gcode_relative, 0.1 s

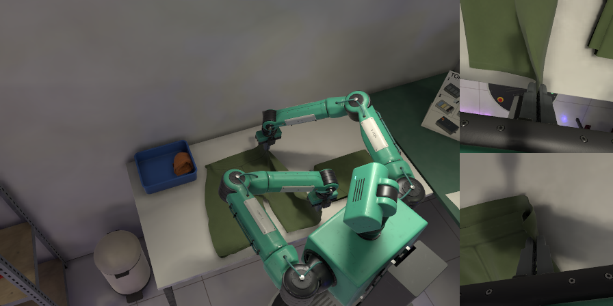R 704 -206 78, 5 -2 -100, -31 -95 0, 3. L 311 -143 112, 0 0 -100, -33 -95 0, 3. Base. Camera -135 666 1650, 47 -36 -80, -62 -78 -1

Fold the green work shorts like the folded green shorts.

T1 G91 G1 X2.3 Y7.5 Z7.8 A0.0 B-0.4 C0.0 S1.0
T2 G91 G1 X3.8 Y11.9 Z11.8 A0.0 B0.0 C0.0 S0.0
